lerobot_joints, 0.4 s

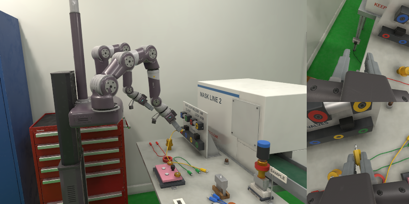R joints -31 47 18 110 40 -33 -6, 477 -24 175, 59 -4 -80, -5 -100 1, 14. L joints 32 -3 72 111 -21 -49 -1, 378 319 237, 73 14 -67, 19 -98 0, 34. Torso joints 895. Base. Camera 69 -1228 594, 21 96 -19, 98 -22 -3
{"right_j1.pos": -31.4, "right_j2.pos": 47.2, "right_j3.pos": 17.6, "right_j4.pos": 110.4, "right_j5.pos": 39.7, "right_j6.pos": -32.9, "right_j7.pos": -6.4, "right_grip.pos": 15, "left_j1.pos": 32.1, "left_j2.pos": -3.0, "left_j3.pos": 72.5, "left_j4.pos": 111.4, "left_j5.pos": -20.7, "left_j6.pos": -48.6, "left_j7.pos": -0.7, "left_grip.pos": 36, "t1.pos": 894.5, "forward.pos": 0.0, "left.pos": 0.0, "turn_left.pos": 0.0}

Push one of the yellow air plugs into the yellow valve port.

{"right_j1.pos": -35.1, "right_j2.pos": 64.7, "right_j3.pos": 11.2, "right_j4.pos": 96.7, "right_j5.pos": 43.3, "right_j6.pos": -27.6, "right_j7.pos": -9.8, "right_grip.pos": 0, "left_j1.pos": 32.0, "left_j2.pos": -3.6, "left_j3.pos": 72.2, "left_j4.pos": 111.9, "left_j5.pos": -20.9, "left_j6.pos": -48.2, "left_j7.pos": -0.4, "left_grip.pos": 36, "t1.pos": 891.5, "forward.pos": -0.1, "left.pos": -0.3, "turn_left.pos": 0.0}
